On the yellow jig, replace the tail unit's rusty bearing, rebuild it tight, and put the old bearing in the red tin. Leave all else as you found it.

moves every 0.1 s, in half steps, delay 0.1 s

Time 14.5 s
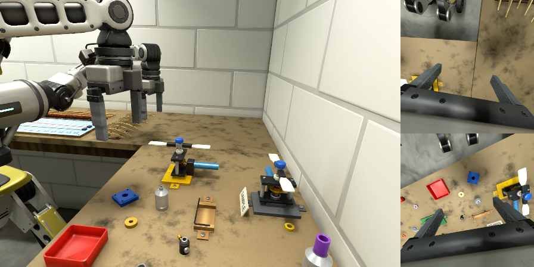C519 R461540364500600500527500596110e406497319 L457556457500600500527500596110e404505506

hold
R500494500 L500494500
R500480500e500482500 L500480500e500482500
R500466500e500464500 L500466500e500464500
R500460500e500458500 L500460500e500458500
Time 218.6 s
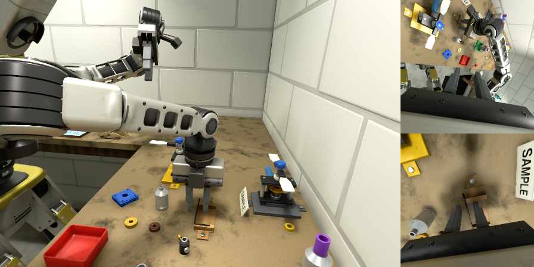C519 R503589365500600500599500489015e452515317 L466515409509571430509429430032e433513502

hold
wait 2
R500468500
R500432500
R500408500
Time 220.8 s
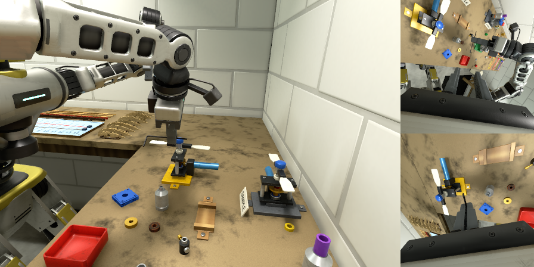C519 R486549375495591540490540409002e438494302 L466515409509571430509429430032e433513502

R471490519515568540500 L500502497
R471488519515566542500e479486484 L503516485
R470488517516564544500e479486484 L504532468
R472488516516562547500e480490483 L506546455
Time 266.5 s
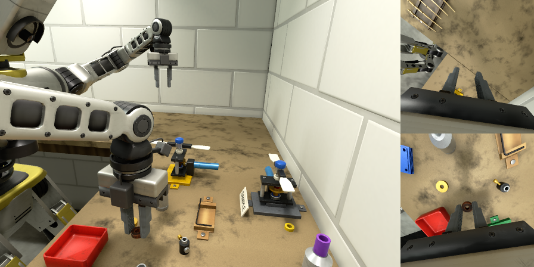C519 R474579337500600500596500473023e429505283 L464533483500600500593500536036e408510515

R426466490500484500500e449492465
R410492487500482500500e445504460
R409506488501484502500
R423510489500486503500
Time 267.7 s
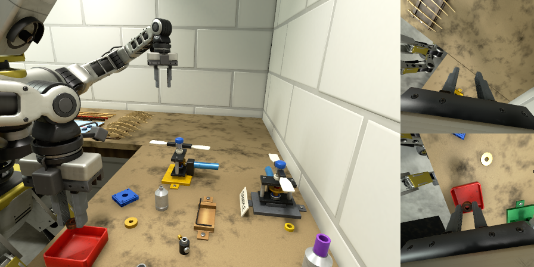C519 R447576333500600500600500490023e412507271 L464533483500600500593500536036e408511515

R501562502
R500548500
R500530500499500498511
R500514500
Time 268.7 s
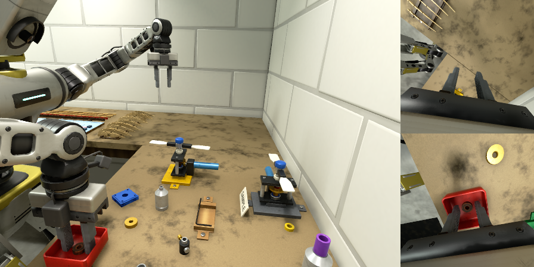C519 R448588333500600500599500490034e417512272 L464533483500600500593500536036e408511515

R500430500
R500420500500500500514
R500412500
R500410500500500503507e485464504
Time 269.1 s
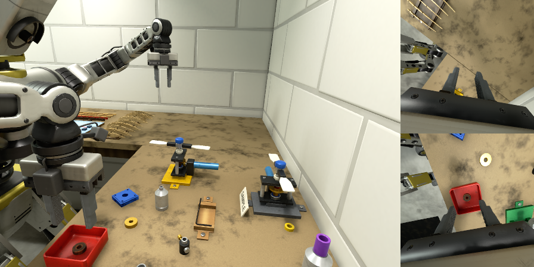C519 R448572333501600500599499490053e412508271 L464533483500600500593500536036e408511515

R500422500
R500444500
R500472500
R500492500
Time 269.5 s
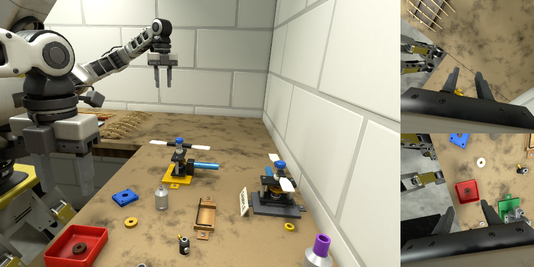C519 R448556333500600500599500490060e410502271 L464533483500600500593500536036e408510515

hold
hold
hold
hold
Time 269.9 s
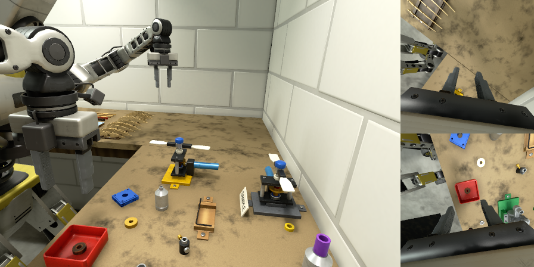C519 R448556333500600500599500490060e410502272 L464533483500600500593500536036e408510515

hold
hold
hold
hold
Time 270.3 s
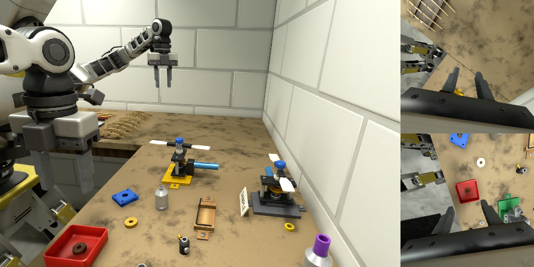C519 R448556333500600500599500490060e410502272 L464533483500600500593500536036e408510515

done
